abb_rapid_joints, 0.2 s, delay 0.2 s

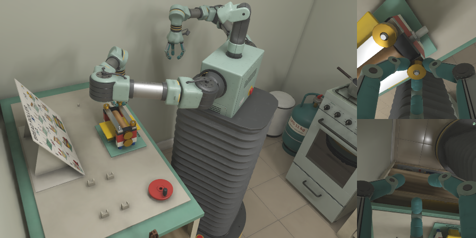R joints 99 50 -87 116 -122 120 75, 435 -239 1042, -1 -1 -100, -66 75 0, 40, tips 0 -28 147, 24 14 147, -24 14 146. L joints 99 45 -101 113 -117 100 0, 457 213 971, -1 1 -100, 81 -58 -1, 22, tips 0 19 146, 16 -10 147, -17 -9 147. Torso joints 380. Base. Camera -308 1117 1847, 34 -70 -63, -86 -51 9
T_ROB_R: MoveAbsJ [98.7,49.9,-86.8,115.9,-121.7,120.0,74.7], vmax, fine, tool0;
T_ROB_R: g_MoveTo 39.6;
T_ROB_R: Set_thumb [0.0,-28.0,146.7];
T_ROB_R: Set_index [24.0,13.9,146.5];
T_ROB_R: Set_middle [-23.9,14.1,146.3];
T_ROB_L: MoveAbsJ [98.8,44.9,-101.3,112.6,-117.1,100.4,0.4], vmax, fine, tool0;
T_ROB_L: g_MoveTo 21.5;
T_ROB_L: Set_thumb [0.0,18.6,145.9];
T_ROB_L: Set_index [15.9,-10.2,146.5];
T_ROB_L: Set_middle [-16.6,-8.8,146.6];
Set_torso [380.1];
Set_base [0.0,0.0,0.0];

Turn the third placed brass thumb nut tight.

T_ROB_R: Set_thumb [0.0,-28.1,146.7];
T_ROB_R: Set_index [23.8,13.6,146.5];
T_ROB_R: Set_middle [-24.0,14.7,146.3];
T_ROB_L: MoveAbsJ [104.3,44.1,-108.7,112.9,-112.2,93.6,-51.6], vmax, fine, tool0;
T_ROB_L: g_MoveTo 6.6;
T_ROB_L: Set_thumb [0.0,9.1,141.6];
T_ROB_L: Set_index [2.3,-0.7,138.8];
T_ROB_L: Set_middle [-2.1,-2.0,139.2];
